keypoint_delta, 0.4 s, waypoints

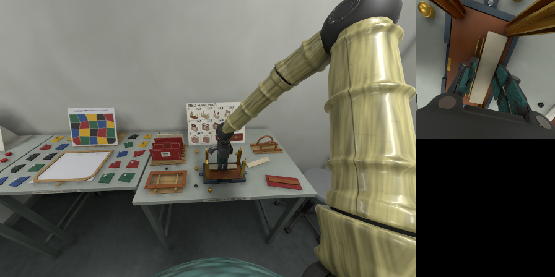R 78 598 554, -1 100 0, -5 0 100, 41. Base. Camera 648, 0 59 80, 100 0 0

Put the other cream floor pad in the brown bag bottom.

R523381505505500505496500495 B500500500
